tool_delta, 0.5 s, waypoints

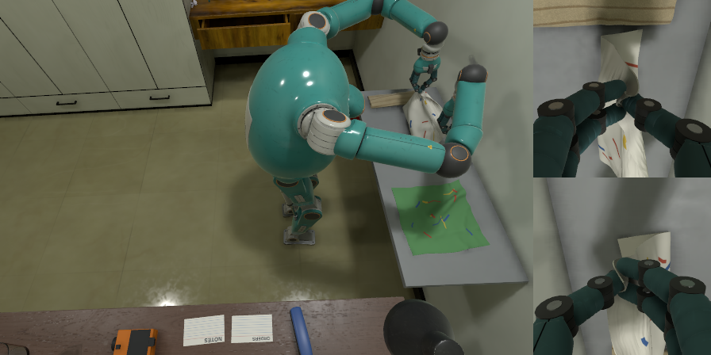R 617 855 722, 16 99 0, -99 16 -2, 0, tips 0 -5 145, 12 4 147, -12 2 146. L 574 853 937, 16 99 -1, 99 -16 2, 0, tips 0 9 146, 12 -5 147, -12 -4 147. Base. Camera 1840, -4 85 53, 100 5 0

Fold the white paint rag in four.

R503498452508500500500t500522487i500482491m500483491 L499512455491500500500t500477487i500518491m500519490
